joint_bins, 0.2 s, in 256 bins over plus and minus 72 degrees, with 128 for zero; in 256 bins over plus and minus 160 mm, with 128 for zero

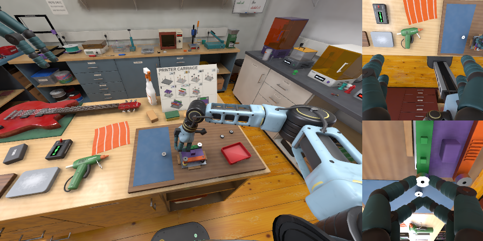R joints 82 40 -93 105 -90 68 61, 447 -62 950, -1 29 -96, -100 -4 0, 13, tips 19 -14 129, 19 15 130, -19 5 126, -19 -4 126. L joints 154 29 -139 59 -42 111 -75, 476 304 1351, 0 0 -100, 0 -100 0, 112, tips 19 66 131, 19 -66 131, -19 -66 131, -19 66 131. Torso joints 745. Base. Head -10 45. Camera 134 -13 1448, 69 -12 -71, -17 -98 0

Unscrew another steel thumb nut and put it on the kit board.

128 128 128 128 128 128 128 0 128 128 128 128 128 128 128 128 128 128 128 128 128 128 128 128 128 128 128 255 128 128 128 128 128 128 128 128 128 128 128 128 128 128 128 128 128 128
